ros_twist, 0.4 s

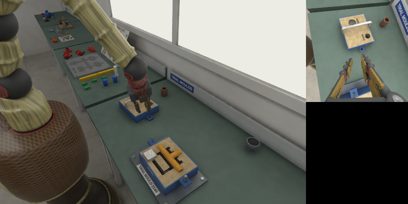R 384 -335 994, 31 24 -92, 84 -52 14, 29. Camera -99 -801 1524, 62 51 -60, 61 -79 -5

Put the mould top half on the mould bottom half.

twist: {linear: {x: 0.097, y: 0.098, z: 0.002}, angular: {x: 0.55, y: 0.48, z: -1.04}}
gripper: {position: 0.029}
